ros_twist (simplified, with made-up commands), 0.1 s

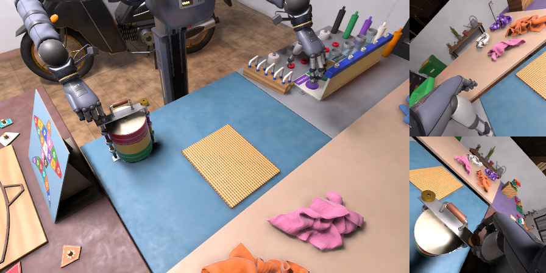R 389 -535 226, -1 0 -100, 99 15 -1, 12, tips 9 28 125, 20 64 125, 7 45 69, -10 42 62, -22 41 55. L 630 126 293, 0 0 -100, -100 0 0, 96, tips 15 12 123, 21 -106 124, 4 -106 125, -13 -107 122, -28 -104 102. Base. Camera 1056 -576 818, -53 37 -76, 56 83 1

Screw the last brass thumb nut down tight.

right_twist: {linear: {x: 0.000, y: 0.000, z: 0.000}, angular: {x: 0.00, y: 0.00, z: 0.00}}
right_gripper: {position: 0.000}
right_thumb: {thumb_x: 0.000, thumb_y: 0.000, thumb_z: 0.000}
right_index: {index_x: 0.000, index_y: 0.000, index_z: 0.000}
right_middle: {middle_x: 0.000, middle_y: 0.000, middle_z: 0.000}
right_ring: {ring_x: 0.000, ring_y: 0.000, ring_z: 0.000}
right_little: {little_x: 0.000, little_y: 0.000, little_z: 0.000}
left_twist: {linear: {x: 0.000, y: 0.000, z: 0.000}, angular: {x: 0.00, y: 0.00, z: 0.00}}
left_gripper: {position: 0.096}
left_thumb: {thumb_x: 0.000, thumb_y: 0.000, thumb_z: 0.000}
left_index: {index_x: 0.000, index_y: 0.000, index_z: 0.000}
left_middle: {middle_x: 0.000, middle_y: 0.000, middle_z: 0.000}
left_ring: {ring_x: 0.000, ring_y: 0.000, ring_z: 0.000}
left_little: {little_x: 0.000, little_y: 0.000, little_z: 0.000}
cmd_vel: {linear: {x: 0.000, y: 0.000}, angular: {z: 0.00}}
